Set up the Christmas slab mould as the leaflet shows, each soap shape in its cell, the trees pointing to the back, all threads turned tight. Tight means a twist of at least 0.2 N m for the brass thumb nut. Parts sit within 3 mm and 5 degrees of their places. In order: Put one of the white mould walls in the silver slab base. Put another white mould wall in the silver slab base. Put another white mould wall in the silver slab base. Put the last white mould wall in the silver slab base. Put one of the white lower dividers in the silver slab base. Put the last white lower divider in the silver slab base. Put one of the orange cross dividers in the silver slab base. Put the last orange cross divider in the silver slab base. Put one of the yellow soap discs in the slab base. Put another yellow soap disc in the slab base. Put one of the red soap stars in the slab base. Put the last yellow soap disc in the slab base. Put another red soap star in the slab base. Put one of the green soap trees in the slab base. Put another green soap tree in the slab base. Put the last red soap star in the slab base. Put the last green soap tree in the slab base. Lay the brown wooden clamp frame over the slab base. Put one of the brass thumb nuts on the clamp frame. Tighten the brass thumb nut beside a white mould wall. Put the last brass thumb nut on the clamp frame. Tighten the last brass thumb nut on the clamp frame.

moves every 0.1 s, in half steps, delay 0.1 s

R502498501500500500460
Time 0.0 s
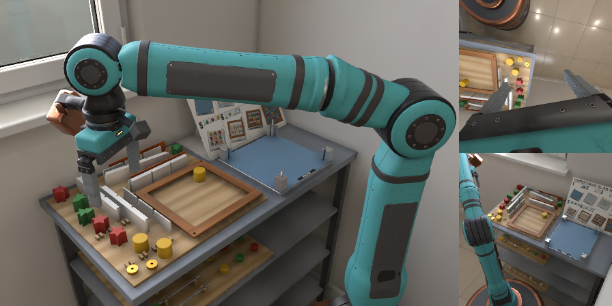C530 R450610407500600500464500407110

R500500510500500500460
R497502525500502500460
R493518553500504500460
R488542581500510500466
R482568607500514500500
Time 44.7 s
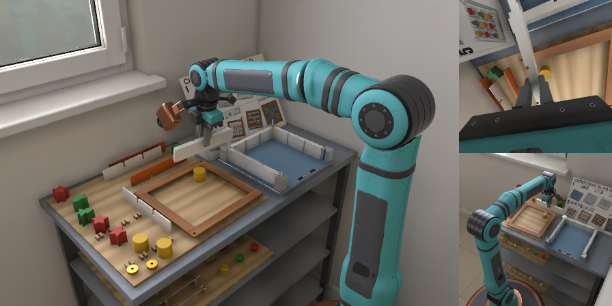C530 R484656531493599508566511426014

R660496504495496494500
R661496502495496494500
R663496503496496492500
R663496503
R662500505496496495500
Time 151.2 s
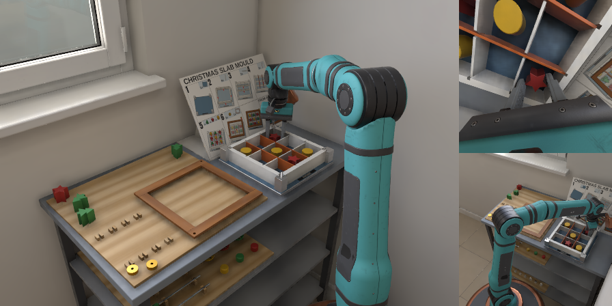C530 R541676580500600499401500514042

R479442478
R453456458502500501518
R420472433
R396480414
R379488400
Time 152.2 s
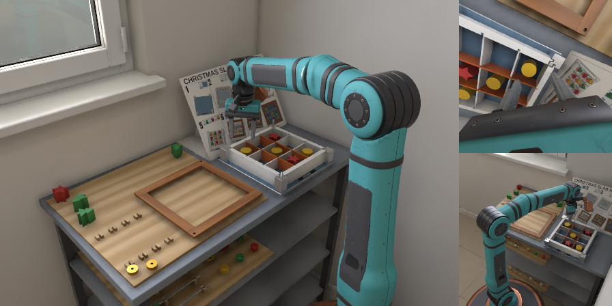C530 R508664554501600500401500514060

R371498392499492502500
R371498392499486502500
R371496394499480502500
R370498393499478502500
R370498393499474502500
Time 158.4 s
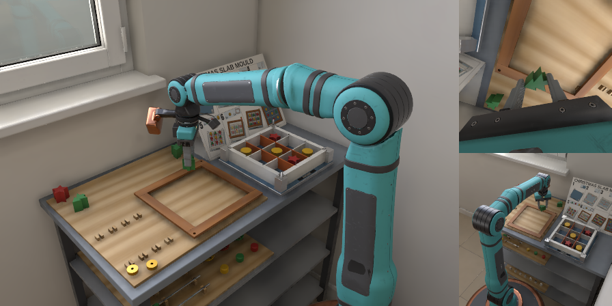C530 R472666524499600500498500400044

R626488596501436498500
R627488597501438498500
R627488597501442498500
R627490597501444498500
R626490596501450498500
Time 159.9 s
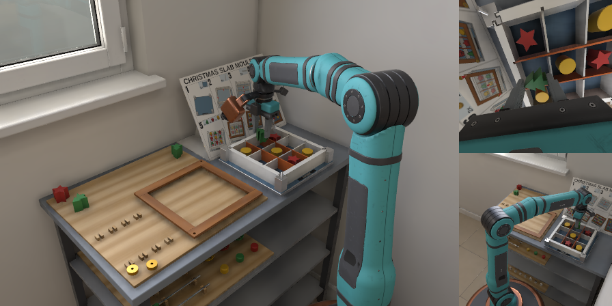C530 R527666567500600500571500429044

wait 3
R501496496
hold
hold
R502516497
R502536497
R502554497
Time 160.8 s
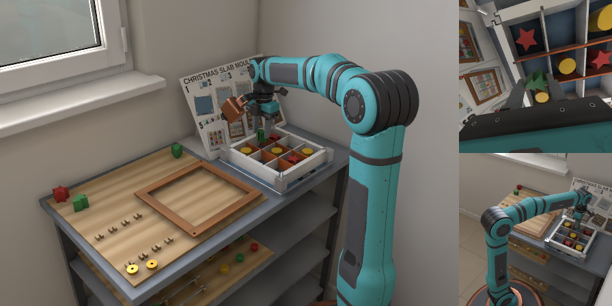C530 R527667566500600500571500429044

R501554498
R501544498
R501532498500498500510
R499516497500498500504
R499506497
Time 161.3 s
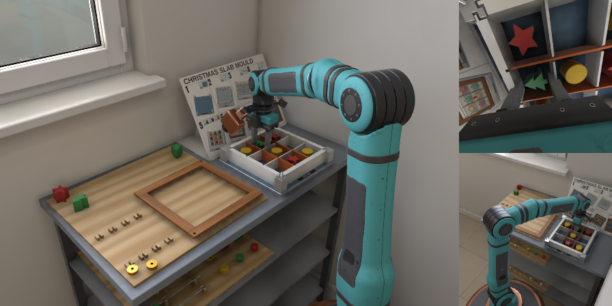C530 R527677566500600500571500429051

R499504497500500500500
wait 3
R501496498
hold
hold
R501478498
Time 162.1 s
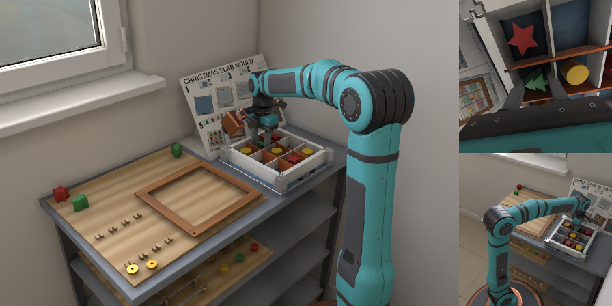C530 R527678566500600500571500430048

R501458498
R501438498
R497432493
R478442482
R452456467500498500495
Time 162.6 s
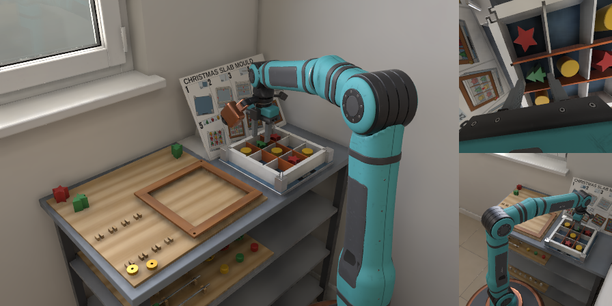C530 R527669566500600500571500430048

R418472446500496500500
R391482430500494500500
R371488419500492500500
R365492414500492500500
R362496412499490502500
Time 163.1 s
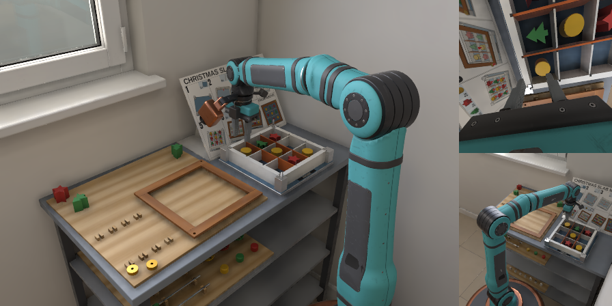C530 R507664554500600500573500432043

R363498410499490502500
R361498409499488502500
R363498410499488502500
R360498411499488502500
R362498412499488502500
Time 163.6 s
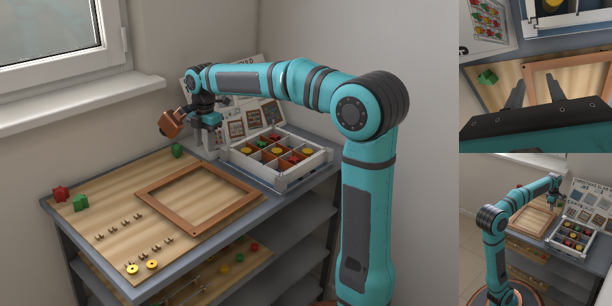C530 R478664536501600500578500438043

R360500411499488502500
R360500411499488502500
R361500409499488502500
R363498410501488503500
R363498410501488503500
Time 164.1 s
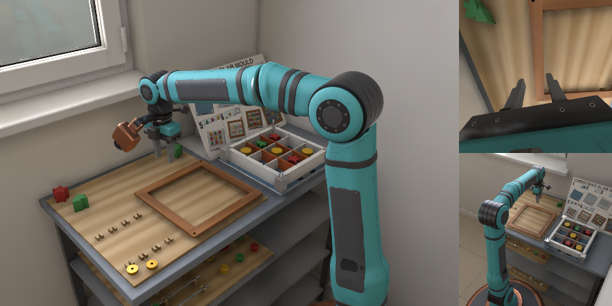C530 R448664517501600500584499445043

R362498412499488502500
R360500411499490502500
R359502412499490502500
R362502412499490502500
R365502414499490502500
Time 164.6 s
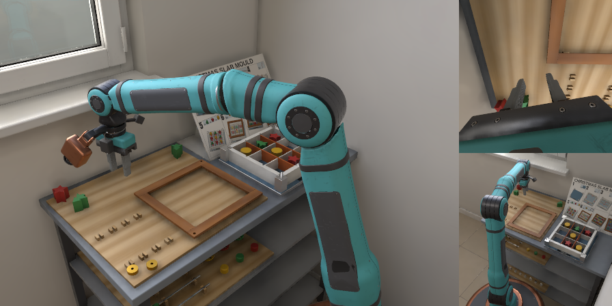C530 R419664498500600501588500452043

R375508421499492502500
R392512431
R420516450499496502500
R448516466
R474512482
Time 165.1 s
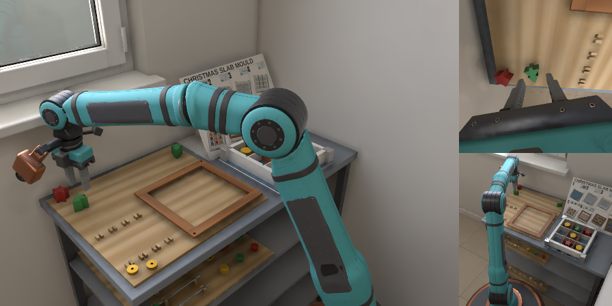C530 R395667484500600500590500456043

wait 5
R502498501
hold
R503498502
hold
hold
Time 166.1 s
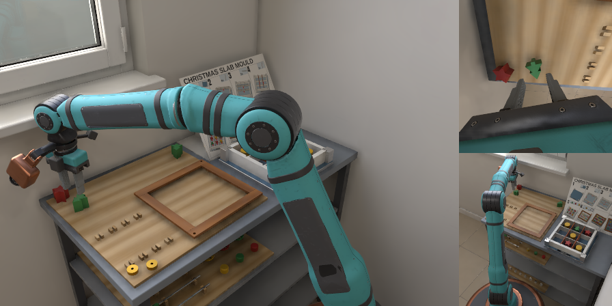C530 R393668482500600500590500456043

hold
R502524501
R502550501
R502566501
R502560501
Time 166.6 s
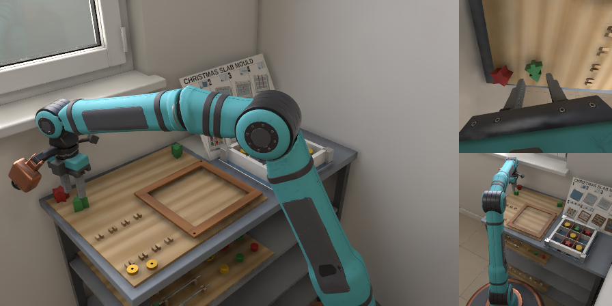C530 R393673483500600500590500456043

R502536501
R503516499
hold
R501496498500500500476
hold
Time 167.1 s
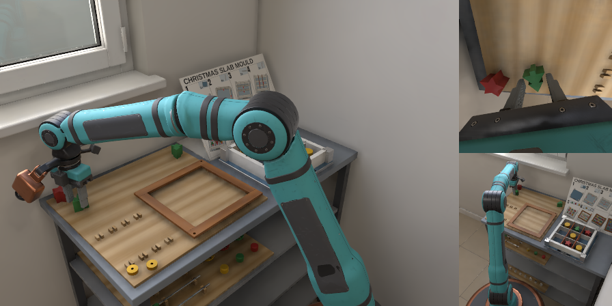C530 R393680483500600500590500456043

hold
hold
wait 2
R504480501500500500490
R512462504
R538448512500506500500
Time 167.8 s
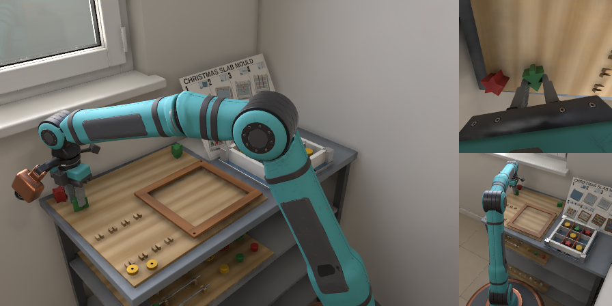C530 R393679483500600500590500456027

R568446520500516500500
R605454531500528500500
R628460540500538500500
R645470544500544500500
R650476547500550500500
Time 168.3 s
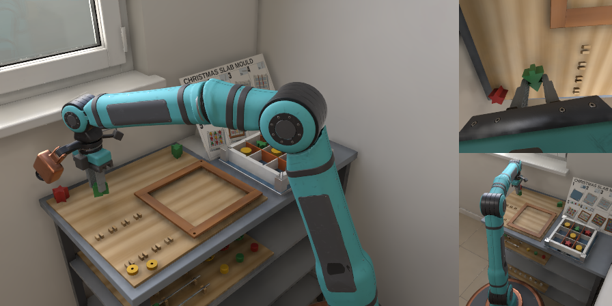C530 R411669488500600500581500442027

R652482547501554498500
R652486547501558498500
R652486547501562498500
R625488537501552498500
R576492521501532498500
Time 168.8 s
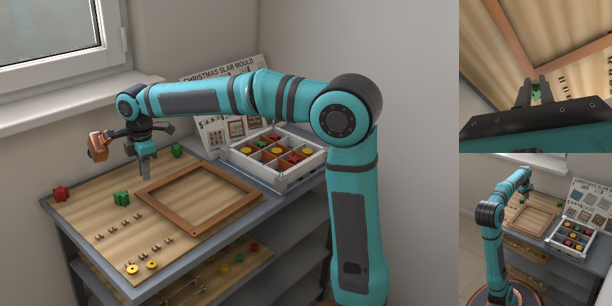C530 R443666499499600500551500414017

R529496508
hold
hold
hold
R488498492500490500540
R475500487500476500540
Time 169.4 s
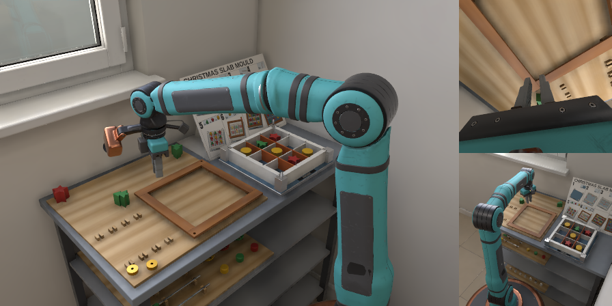C530 R449665500500600500543500410017

R455502481500454500534
R445504477500436500500
R439504475500420500500
R440504474499412502500
R439504472499408502500
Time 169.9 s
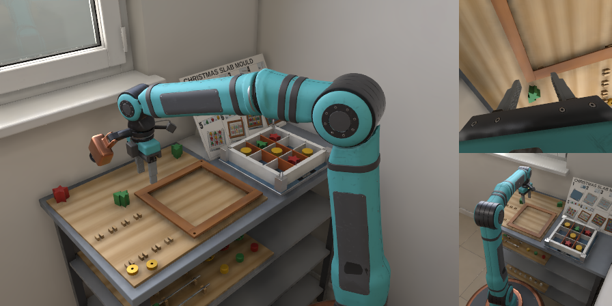C530 R440666497500600500570500429061

R439504475499410502500
R442502475500418500500
R447504478500430500500
R455502481500448500500
R465502483499464502500
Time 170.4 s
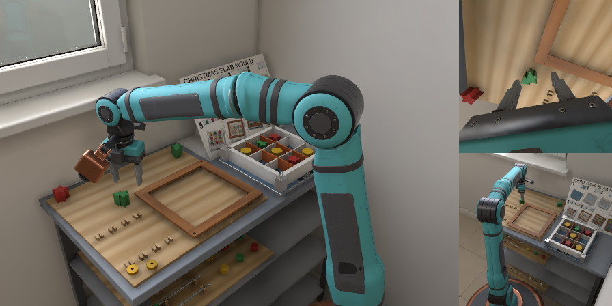C530 R427667492500600500599500485061

R480500491
R492498494500492500500
hold
R501498498500500500500
hold
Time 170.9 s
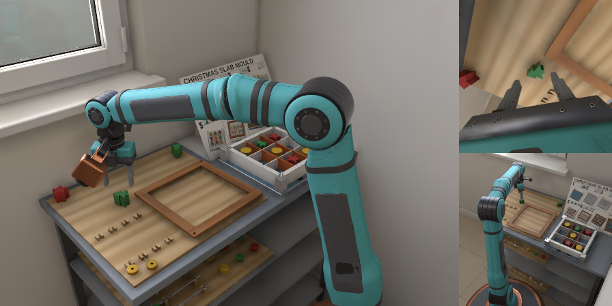C530 R422668490500600500600500502061

R503502499
R502524501
R502550501
R502564501
R500558500
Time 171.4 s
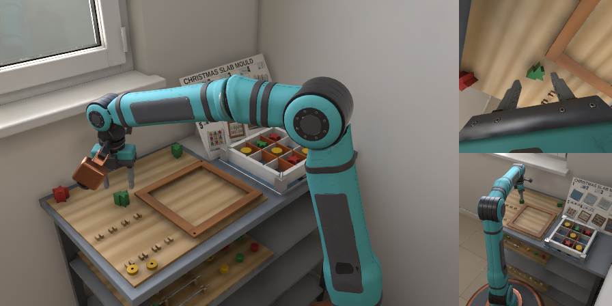C530 R422672490500600500600500501061

R501536498
R501516498
R503502499
R503498499500500500476
hold
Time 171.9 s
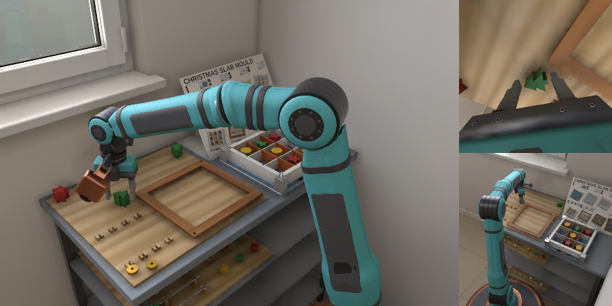C530 R422680490500600500600500501061

hold
hold
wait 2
R503480499502500501490
R509460501502502501500
R532442510500504500500
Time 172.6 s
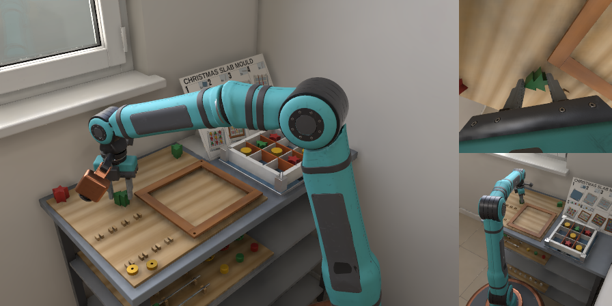C530 R422679490500600500600500501044

R561438518500508500500
R596444530500514500500
R622452538500520500500
R640466543500524500500
R646478545500526500500
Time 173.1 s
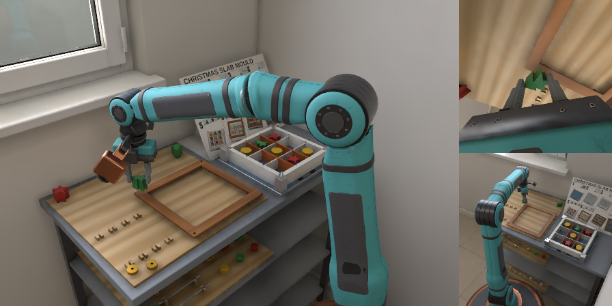C530 R439667495499600500600501492044

R649486544501530498500
R651488546501532498500
R650490547501534498500
R650490547501534498500
R648492546501536498500
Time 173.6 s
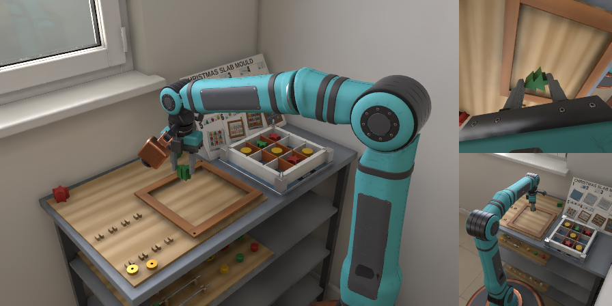C530 R470665505499600500595501470044

R649490544501536498500
R649490544501536498500
R651490546501534498500
R651492546499532497500
R650492547499530497500
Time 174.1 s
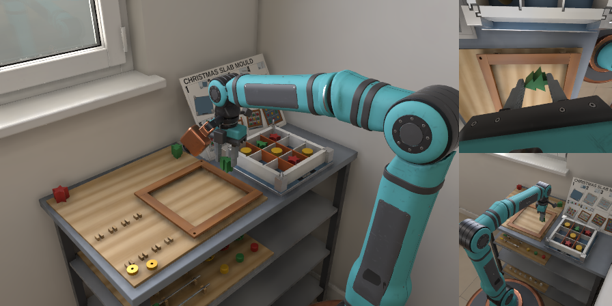C530 R501663515499600500585501447044

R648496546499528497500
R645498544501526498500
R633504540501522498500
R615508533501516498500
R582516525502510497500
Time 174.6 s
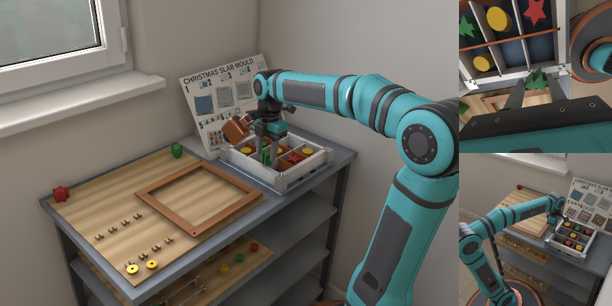C530 R531663524498600499573501432044

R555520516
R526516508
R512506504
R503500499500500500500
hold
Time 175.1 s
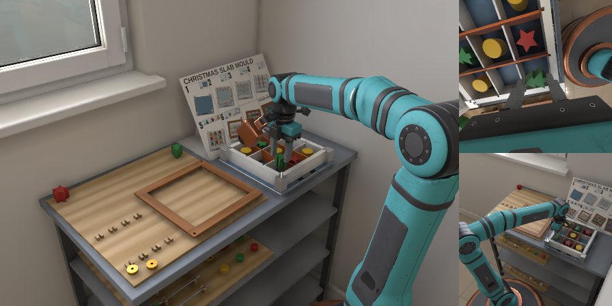C530 R540666528500600500571500429037

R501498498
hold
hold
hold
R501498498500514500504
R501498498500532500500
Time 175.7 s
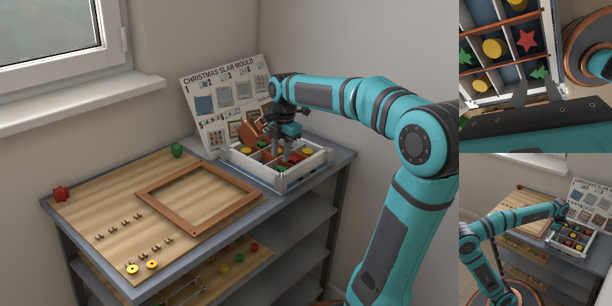C530 R541666528500600500571500429034

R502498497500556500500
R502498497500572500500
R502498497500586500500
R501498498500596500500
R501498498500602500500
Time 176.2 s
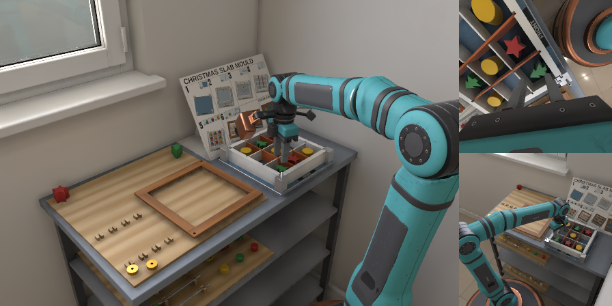C530 R541666527500600500531500405038

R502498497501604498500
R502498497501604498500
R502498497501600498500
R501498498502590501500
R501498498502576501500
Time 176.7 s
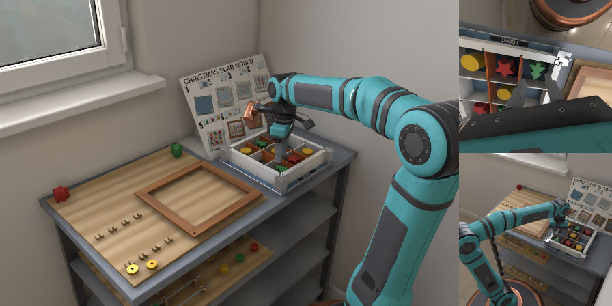C530 R541666527501600500457500410038

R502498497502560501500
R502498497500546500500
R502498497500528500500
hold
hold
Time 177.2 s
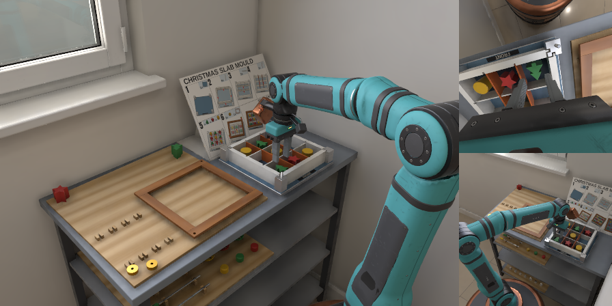C530 R541666527500600500426500433038

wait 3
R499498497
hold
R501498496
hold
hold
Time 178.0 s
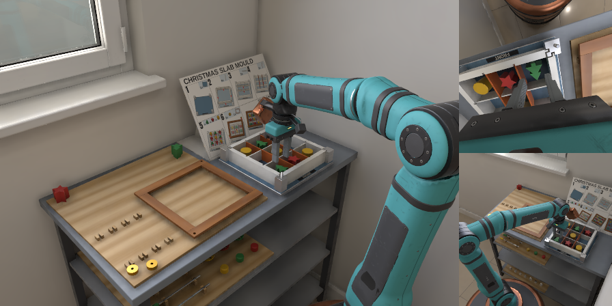C530 R541667527500600500426500433038

hold
R502526501501502498497
R501552503501502498497
R501566503
R500558500500500500493
R501536498
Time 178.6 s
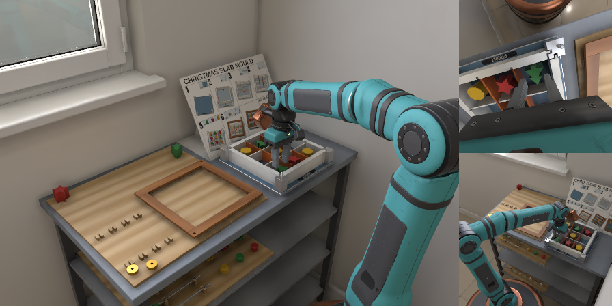C530 R541673527501600500425501433035

R501518496
hold
R501498496502500501490
hold
hold
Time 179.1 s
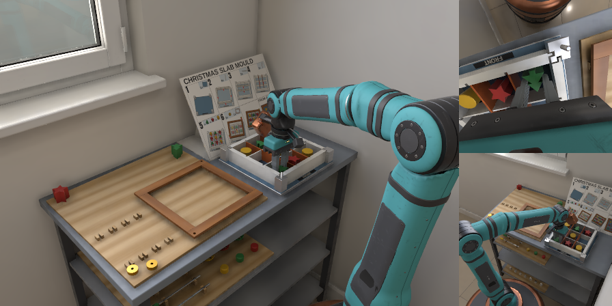C530 R541678527501600500425500433027

R501498498
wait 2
R501496498
R500492500500498500500
R497492505500496500500
R492494509500492500500
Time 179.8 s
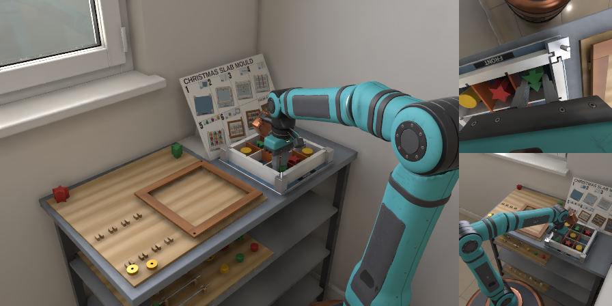C530 R541678527500600500426500433027

R493500507
R497502505500496500510
R500502500500498500507
hold
hold
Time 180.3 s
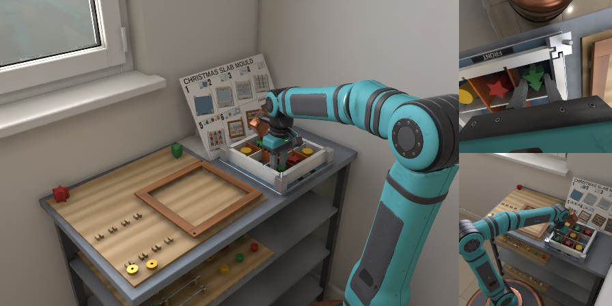C530 R539678529500600500428500430034

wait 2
R501480498
R501460498
R501438498
R498434496
R477442491503496499500
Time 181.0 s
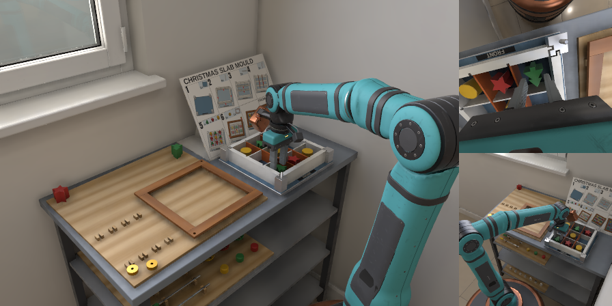C530 R539673529500600500428500430034

R448456484504488501525
R409472474507476500500
R378482465508464498500
R357490457511454498500
R348494456514448497500
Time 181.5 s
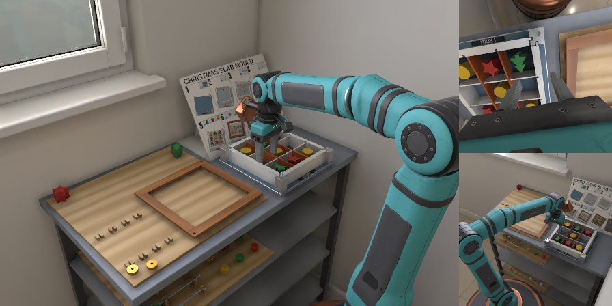C530 R527664525501600504437503423059

R345496457514442497500
R345498457515436496500
R344500458516432491500
R345498457517428490500
R344498458518426488500
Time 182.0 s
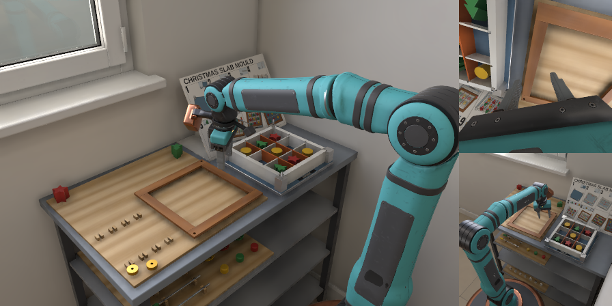C530 R494664517501599515475515404059

R344498458519424486500
R344500458519424484500
R343500457519424479500
R344500458519424476500
R344498458520424475500
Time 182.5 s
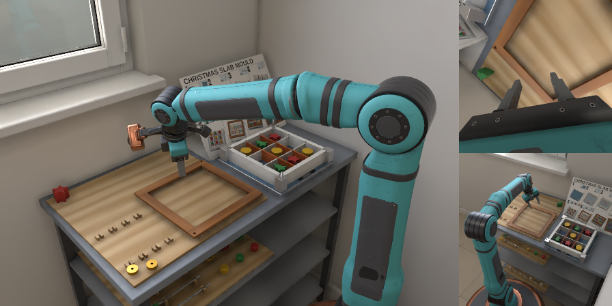C530 R461664508501596529531527409059

R344498458518426474500
R345498457519428472500
R344498458518432471500
R346498459519434469500
R346496459516440470500
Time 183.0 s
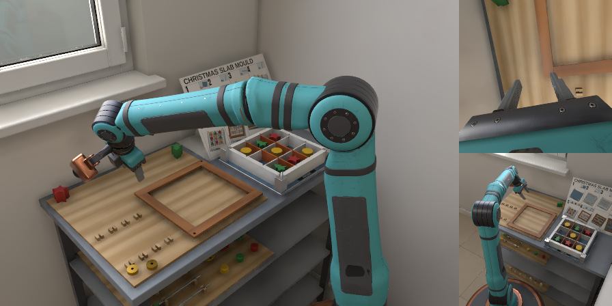C530 R428664499501590543578526443059

R347498458516444470500
R347498458515450471500
R350502460514454473500
R361504465511462476500
R380508473508470481500
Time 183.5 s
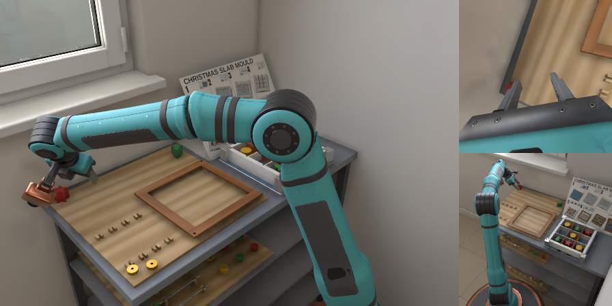C530 R395664490501584554598510482059

R411512485506480487500
R442512496505488493500
R472508502
R489502502500498500500
R499498502
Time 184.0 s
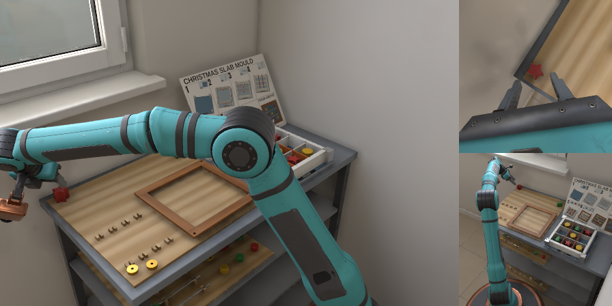C530 R376667487501582558600500498059

hold
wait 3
R503498502
hold
hold
R505512513
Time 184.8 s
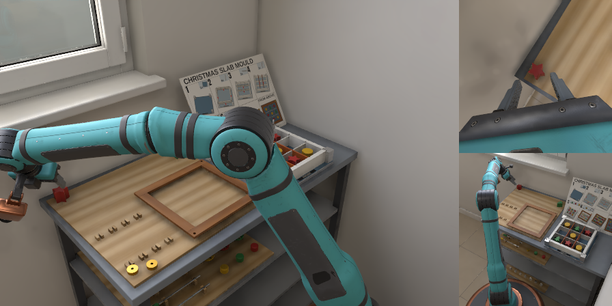C530 R375667487501582557600500498059

R506530526
R506548538
R503554541
R504548537
R503534527500498500482
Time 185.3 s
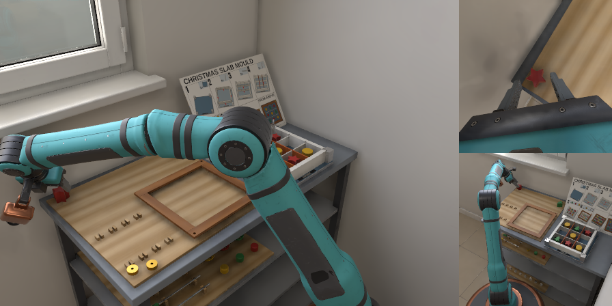C530 R376675493501582557600500498059

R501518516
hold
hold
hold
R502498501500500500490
